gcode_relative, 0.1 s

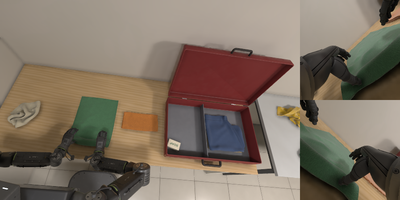R 420 -100 823, 50 4 -87, 86 7 50, 72, tips 13 -3 105, 18 81 106, 3 82 105, -11 82 102, -23 83 89. L 419 78 823, 50 -6 -87, -86 11 -50, 72, tips 13 3 104, 18 -82 106, 4 -82 105, -11 -82 102, -23 -80 89. Base. Camera 180 -328 1965, 45 -7 -89, 7 -99 12

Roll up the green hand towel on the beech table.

T1 G91 G1 X3.6 Y-0.1 Z0.1 A0.0 B0.0 C0.0 S72.3
T2 G91 G1 X3.4 Y-0.1 Z-0.1 A0.0 B0.0 C0.0 S72.3
